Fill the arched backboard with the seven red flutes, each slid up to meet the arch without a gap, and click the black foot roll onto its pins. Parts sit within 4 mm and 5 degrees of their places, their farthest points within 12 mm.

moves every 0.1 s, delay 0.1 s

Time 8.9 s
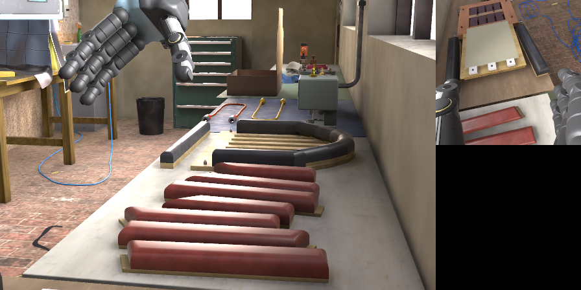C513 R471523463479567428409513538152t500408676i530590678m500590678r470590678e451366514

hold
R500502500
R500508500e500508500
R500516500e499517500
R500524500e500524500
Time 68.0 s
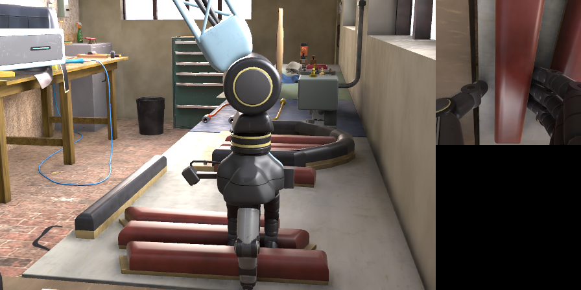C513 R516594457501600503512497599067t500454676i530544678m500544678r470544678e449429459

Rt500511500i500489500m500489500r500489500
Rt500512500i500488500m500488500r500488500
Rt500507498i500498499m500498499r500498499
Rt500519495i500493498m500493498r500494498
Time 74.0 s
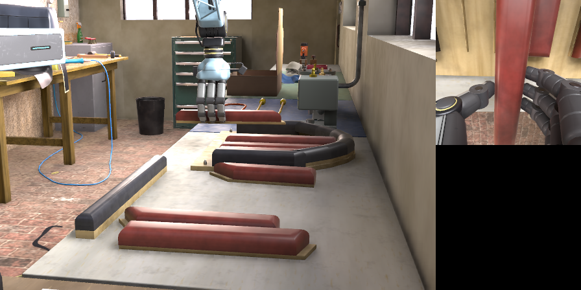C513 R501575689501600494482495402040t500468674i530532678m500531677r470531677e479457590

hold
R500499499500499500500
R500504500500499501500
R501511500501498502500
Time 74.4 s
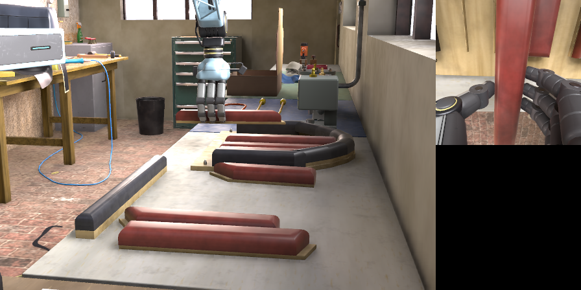C513 R501575689501600495483495402040t500468674i530532678m500531677r470531677e479457589

R501519500501498503500
R502523500
R500524500
R500522501
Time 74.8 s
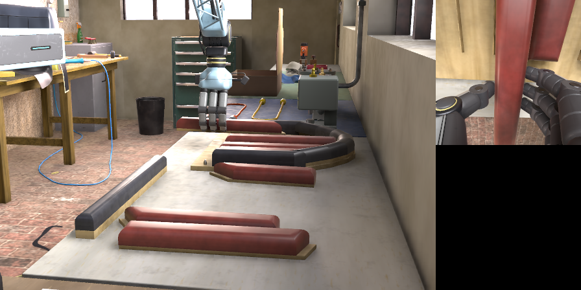C513 R502583689498600495485495401040t500468674i530532678m500531677r470531677e480463590

R500518500
R500514499
R500508499
hold
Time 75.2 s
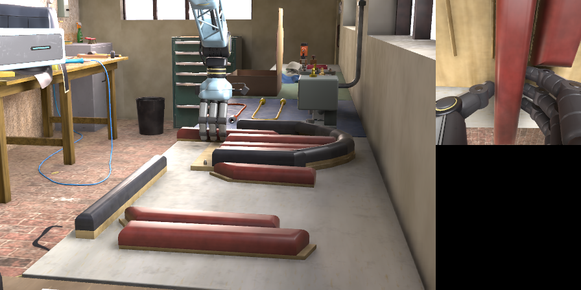C513 R502591689498600495485495401040t500468674i530532677m500531677r470531677e480469591

hold
Rt500519494i500488497m500489497r500489497
Rt500507498i500496499m500496499r500496499
Rt500499500i500501500m500501500r500501500
R499499500
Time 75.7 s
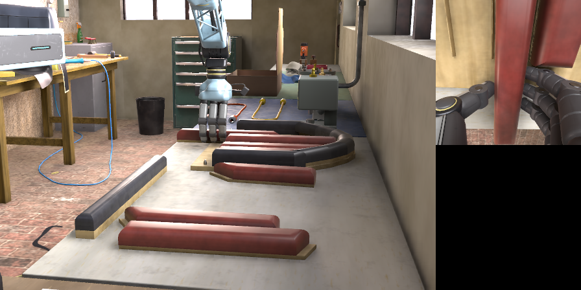C513 R502591689498600495485495401041t500467675i530532677m500531677r470531677e480469592

R500498500m500501500r500501500
R499497500t500501500i500501500
R498493500500500495500t500499500i500502500m500502500r500502500
R495487500499500490500t500495500i500506500m500506500r500507500
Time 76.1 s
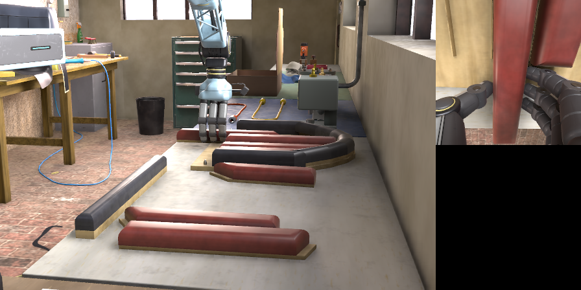C513 R502590689498600495485495401047t500464675i530534678m500534678r470533678e480469591

R487481503498500484500t500490500i500511500m500511500r500512500
R478479505497500481500t500489500m500510500r500511500
R467481510497500480500t500493500i500505500m500506500r500506500
R460485512497500479500m500502500r500501500e463461541
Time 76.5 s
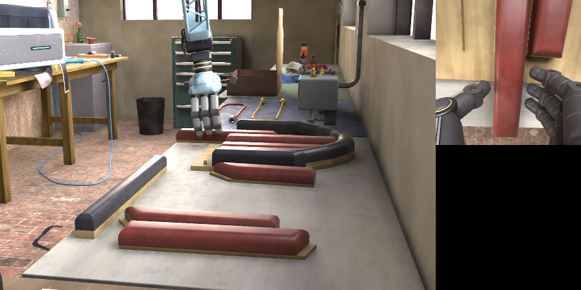C513 R498584690518598493484496401064t500456675i530544678m500543678r470544678e475455597

R455489514497500479500
R455491515497500479500
R461493516497500479500
R469496516497500479500
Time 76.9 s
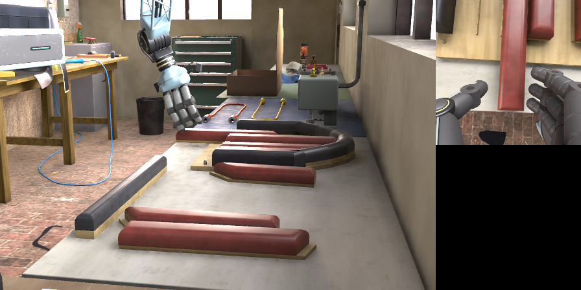C513 R481579696545589490483498402068t500453675i530545678m500545678r470545678e460443614

R479498517497500479500
R486501517497500480500
R492503515497500481500
R496504512498500483500
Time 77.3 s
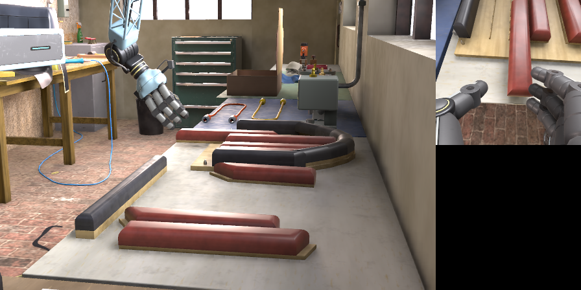C513 R472577702568572487483499402069t500453675i530545678m500545678r470545678e443445631

R506506506499500488500
R517508500499500492500
R530506494
R535504493
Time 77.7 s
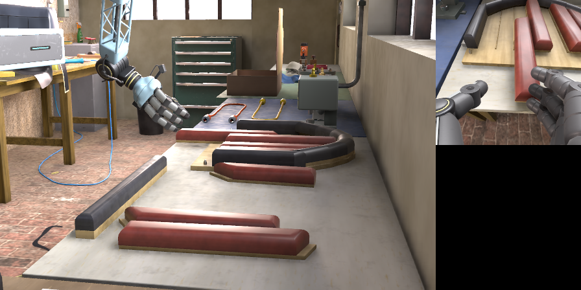C513 R475579705580558486482500402069t500453675i530545678m500545678r470545678e436453639

R539502492
R538502492t500500501
R538501493r500500501
R538500493
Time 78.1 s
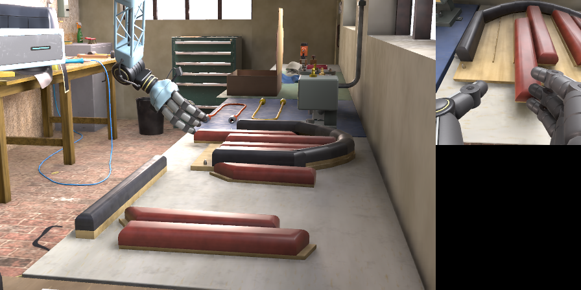C513 R490581703581557485482500402069t500453675i530545678m500545678r470545678e441454636

R539500492
R538500493
R533501493
R527501495
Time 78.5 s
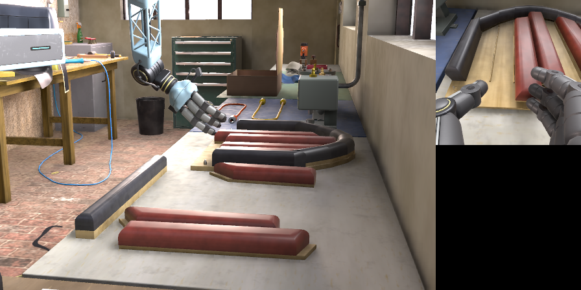C513 R505581700581557485482500402069t500453676i530545678m500545678r470545678e447456631

R520500496
R513500497
R506499499r500500499
R501499500
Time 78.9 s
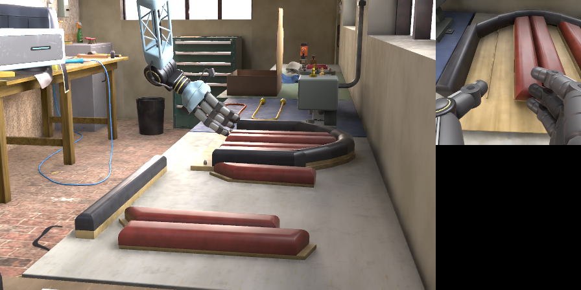C513 R514581698581557485482500402069t500453676i530545678m500545678r470545678e451457629

R499499500
hold
R498499500
Rr500500501
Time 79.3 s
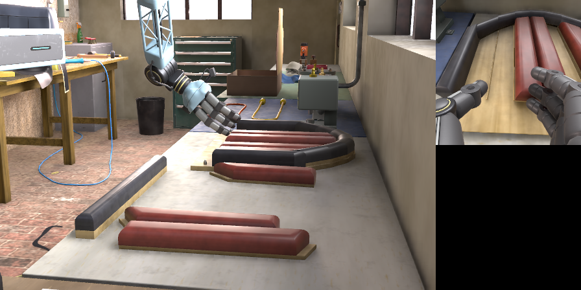C513 R514581698581557486482500402069t500453676i530545678m500545678r470545677e451457629

hold
hold
hold
R493489498500502500500
R487478495500503500500
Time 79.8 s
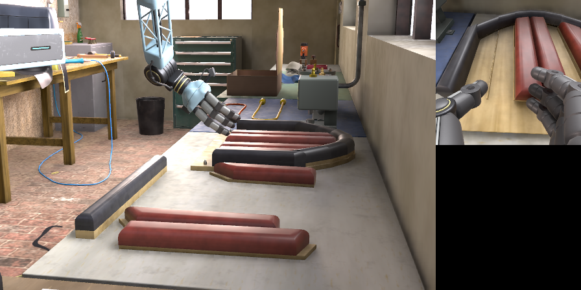C513 R514581698581557486482500402069t500453676i530545678m500545678r470545678e451457629

R488473489500506500500
R494477480500510500500
R499484471500515500500
R500489464500518500500
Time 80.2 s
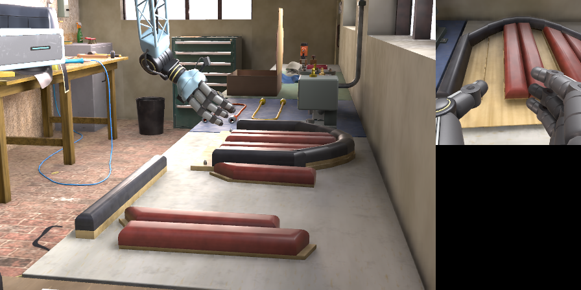C513 R510571692579557478472500404069t500453676i530545678m500545678r470545678e450449627

R499493459499520500500
R500495458499521500500
R500498458500521500500e507500493
R501498457500521500500
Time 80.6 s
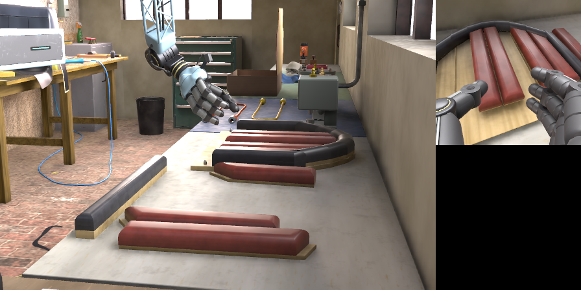C513 R509569676570557457448500415069t500453676i530545678m500545678r470545678e453447624

R501498457499521500500
R501499457499521500500
R501500457500521500500
R501500457500521500500
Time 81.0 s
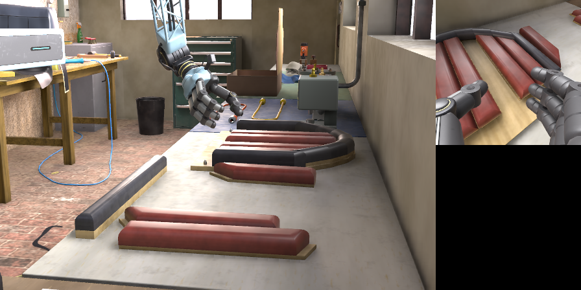C513 R509568658555557440426501433069t500453676i530545678m500545678r470545678e457447619

R501499457500521500500
R501500457499521500500
R501500457499521500500
R501500456500521501500
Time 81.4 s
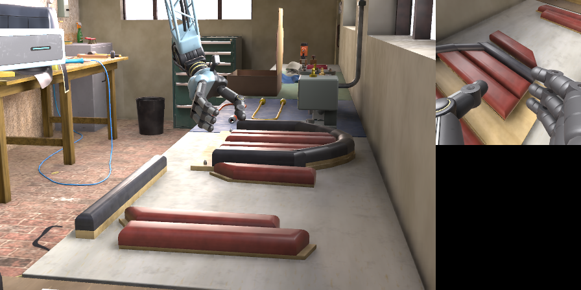C513 R509568641536557426410501456069t500453676i530545678m500545678r470545678e463447612

R501500456500521501500
R502500456500521500500
R501500457500521500500
R501499457501520500500
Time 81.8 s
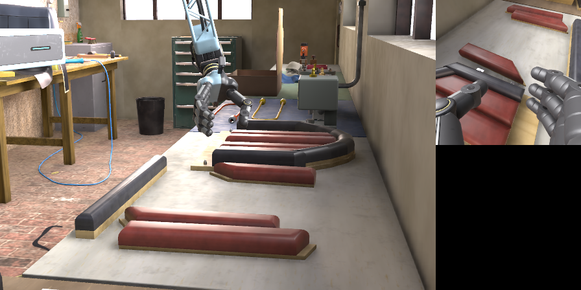C513 R509568623514557419401501484069t500453676i530545678m500545678r470545678e470448602

R501499456501520501500
R501500456502520500500
R501501457503520500500
R501500457504520500500
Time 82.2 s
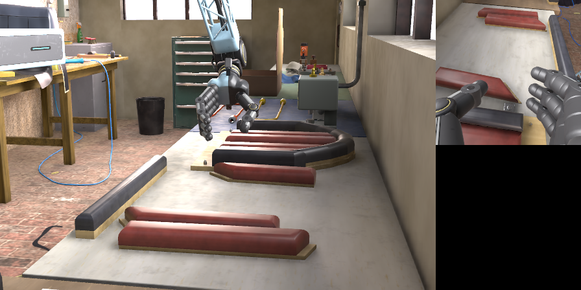C513 R508568605491559420401501512069t500453676i530545678m500545678r470545678e476446589

R500500457504520500500
R501500457505520499500
R501501458506519498500
R500500457506519498500
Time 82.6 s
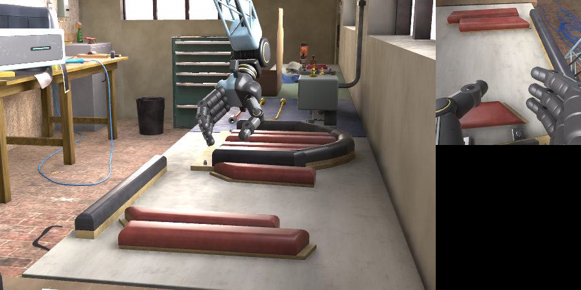C513 R508569588471565430408500539069t500453676i530545678m500545678r470545678e482443572

R499501458507519497500
R500501459507519496500
R500501460508518495500
R499502460508517494500
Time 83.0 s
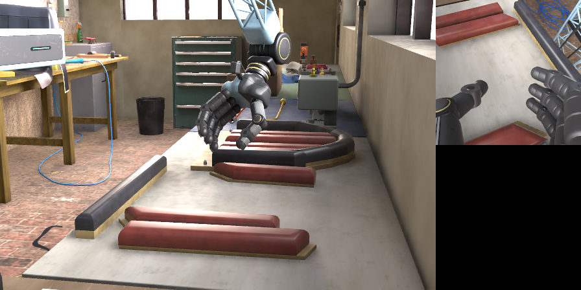C513 R508570572457572446421500562069t500453676i530545678m500545678r470545678e484437552

R500501461508517493500
R499502462508517492500
R499501463508517491500
R498502462507516491500
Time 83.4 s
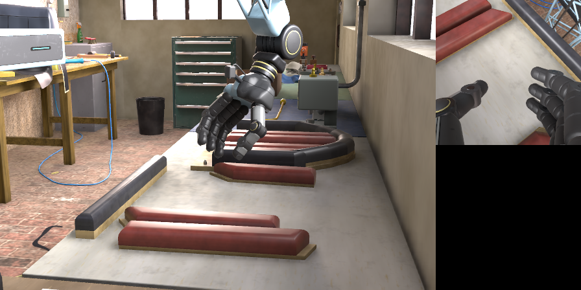C513 R508571556455582465438500579069t500453676i530545678m500545678r470545678e481429532

R498502463507516491500
R499502463507516490500
R498502463506516490500
R498501463505516489500
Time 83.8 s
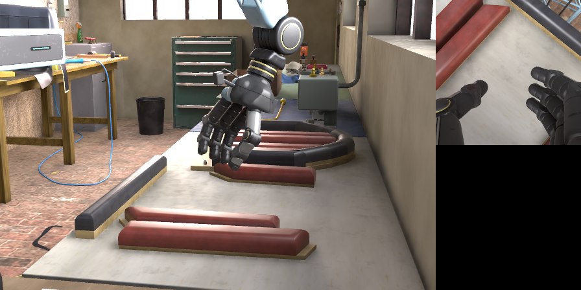C513 R507572542461590483458499591069t500453676i530545678m500545678r470545678e474421514

R497502464505516489500
R498502465504516488500
R497503464503516489500
R498502464503517488500
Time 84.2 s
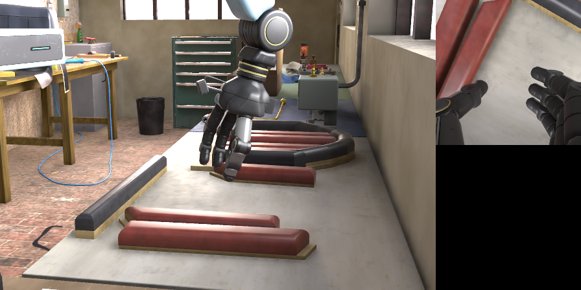C513 R507573527473596496479498598069t500453676i530545678m500545678r470545678e466414500

R498502464502517488500
R497502465501516488500
R497503467500515489500
R498502469500514489500
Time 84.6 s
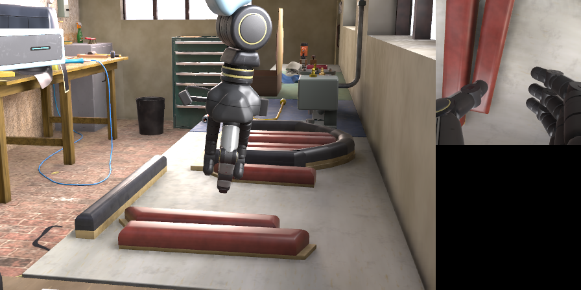C513 R506574513489599503502498600069t500453676i530545678m500545678r470545678e457408491

R498502475500511491500
R498501483500508494500
R499501492
hold
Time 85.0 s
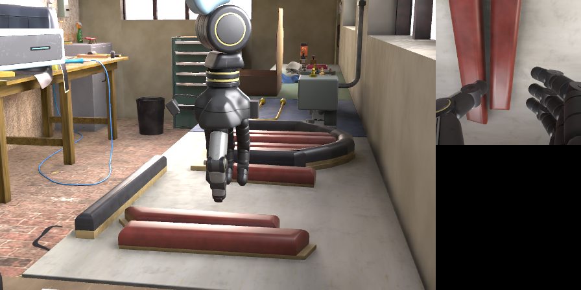C513 R506575504501600504517496599069t500453676i530545678m500545678r470545678e452404488

hold
hold
R500512500499501500500
R501524501
R501529501500501500500
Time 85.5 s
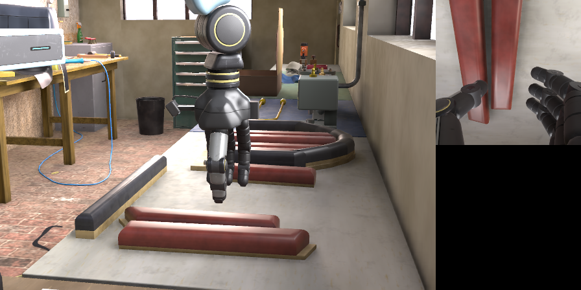C513 R506576503501600503517497598069t500453676i530545678m500545678r470545678e453405489

R501524500
R499517500
R500511501
R500506500
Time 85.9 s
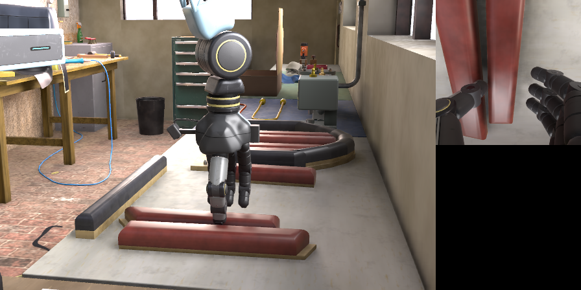C513 R506587503501600503518497598069t500453676i530545678m500545678r470545678e459412489

R500503500
R500502502
R502501506
R502500508
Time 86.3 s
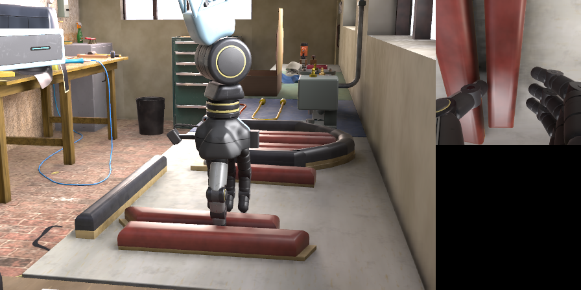C513 R506589504501600503518497598069t500453676i530545678m500545678r470545678e461413490

R501500507
hold
R500501499
R499505496
